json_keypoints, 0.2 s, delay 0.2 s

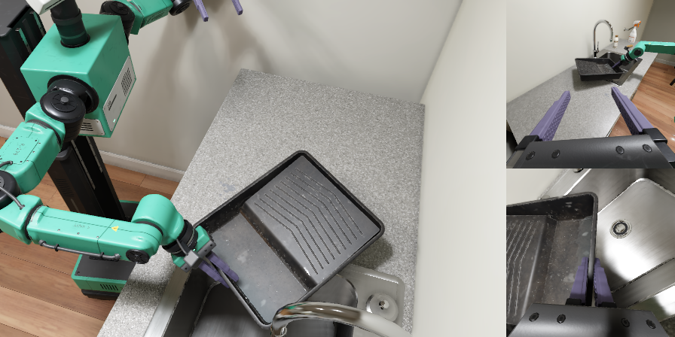R 483 -463 961, 61 -12 -79, -68 -59 -44, 10. L 399 99 1251, 45 -79 -41, -86 -51 4, 80. Camera 560 -836 1782, -5 64 -77, 100 9 1
{"right": {"points": [409.8, -449.0, 1054.9, 492.8, -454.1, 967.1, 472.8, -471.7, 954.2]}, "left": {"points": [345.2, 194.4, 1300.0, 356.3, 73.8, 1252.7, 442.3, 124.7, 1248.8]}}

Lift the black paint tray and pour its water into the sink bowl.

{"right": {"points": [413.6, -463.9, 1037.3, 494.0, -453.2, 948.0, 476.5, -464.9, 934.4]}, "left": {"points": [345.0, 194.4, 1300.0, 356.2, 73.8, 1252.7, 442.1, 124.7, 1248.8]}}
